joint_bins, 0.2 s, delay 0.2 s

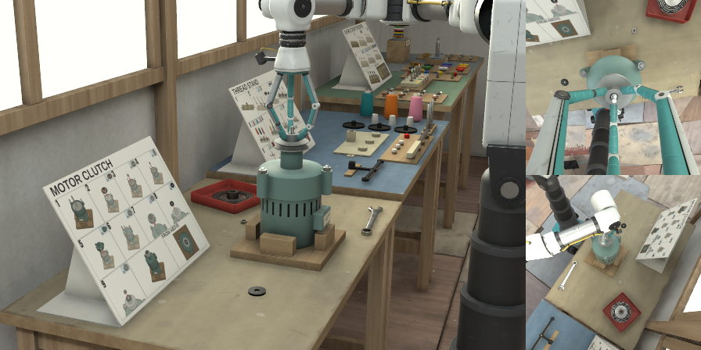R joints 87 53 -86 104 -92 92 3, 480 -194 281, -1 0 -100, -67 -75 0, 28, tips 0 -19 199, 19 10 199, -17 11 199. Torso joints 406. Base. Camera 59 1417 696, 28 -91 -29, -96 -29 1

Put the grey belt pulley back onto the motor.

128 128 128 128 128 128 128 50 128 125 128 130 130 128 126 129 128 128 128 128 128
